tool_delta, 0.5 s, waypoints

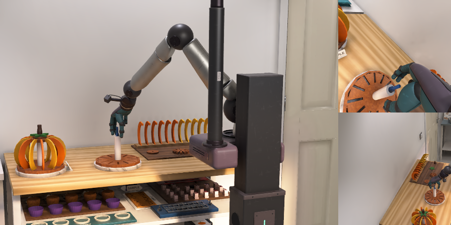R -223 492 2379, 0 100 -1, -50 0 86, 54, tips 15 13 125, 24 82 126, 6 82 126, -10 40 66, -21 39 60. Base. Camera 637, 0 17 99, 100 0 0

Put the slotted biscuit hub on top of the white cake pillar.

R343518516535502459537t500481500i500518499m500519500r500500500l500500500 B500500500
